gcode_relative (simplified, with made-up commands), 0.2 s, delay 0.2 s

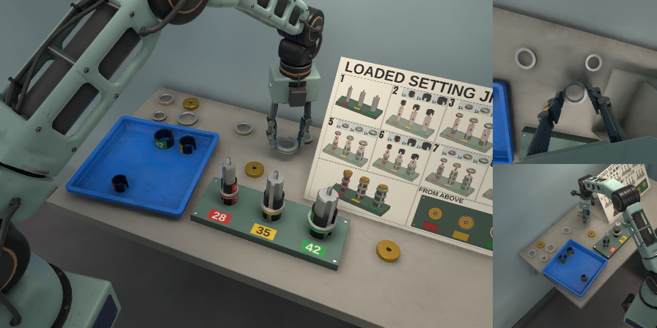R 579 -287 52, 1 -1 -100, 33 -94 1, 55. Base. Camera -133 -333 653, 70 14 -70, 22 -98 2

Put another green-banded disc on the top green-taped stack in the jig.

G91 G1 X-1.0 Y-0.3 Z43.1 A0.0 B0.0 C0.0 S45.3
